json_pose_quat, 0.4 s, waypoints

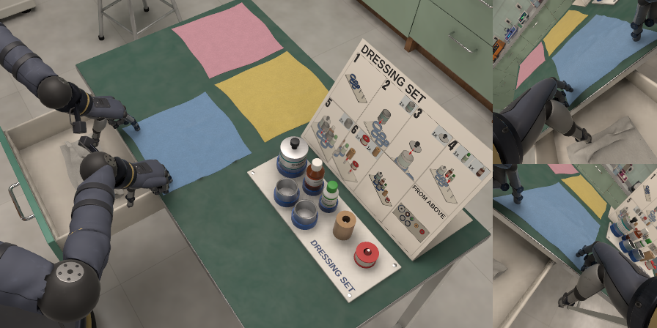R 535 -216 834, -2 1 -100, 100 1 -2, 68, tips 15 -12 123, 15 99 125, 6 44 74, -10 40 66, -21 39 60. L 556 -15 834, -2 1 -100, -98 17 2, 70, tips 15 12 123, 15 -102 124, 6 -43 74, -10 -40 66, -21 -39 59. Base. Camera 303 -891 1895, 35 46 -82, 79 -62 0
{"right": {"position": [0.535, -0.216, 0.834], "rotation": [0.009, -0.704, -0.711, 0.005], "gripper": 0.068, "thumb": [0.015, -0.012, 0.123], "index": [0.015, 0.099, 0.125], "middle": [0.006, 0.044, 0.074], "ring": [-0.010, 0.040, 0.066], "little": [-0.021, 0.039, 0.060]}, "left": {"position": [0.556, -0.015, 0.834], "rotation": [0.004, 0.643, -0.766, -0.010], "gripper": 0.070, "thumb": [0.015, 0.012, 0.123], "index": [0.015, -0.102, 0.124], "middle": [0.006, -0.043, 0.074], "ring": [-0.010, -0.040, 0.066], "little": [-0.021, -0.039, 0.059]}, "base": [0.000, 0.000, 0.000]}

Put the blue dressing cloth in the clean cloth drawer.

{"right": {"position": [0.525, -0.216, 0.830], "rotation": [0.014, -0.704, -0.710, 0.011], "gripper": 0.065, "index": [0.016, 0.092, 0.127], "little": [-0.022, 0.039, 0.059]}, "left": {"position": [0.547, -0.014, 0.831], "rotation": [0.007, 0.643, -0.766, -0.015], "gripper": 0.054, "index": [0.015, -0.092, 0.127], "middle": [0.006, -0.044, 0.075], "little": [-0.021, -0.040, 0.058]}}
